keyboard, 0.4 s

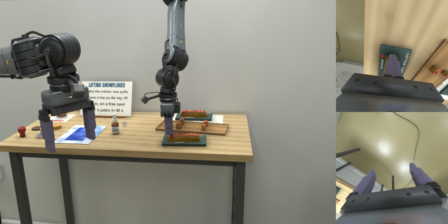R -234 290 773, 1 100 0, -71 1 -70, 94. L -9 460 1290, 0 100 0, 10 0 99, 0. Base. Camera 507, -1 28 96, 100 3 0

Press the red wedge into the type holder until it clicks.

L> r13 z32
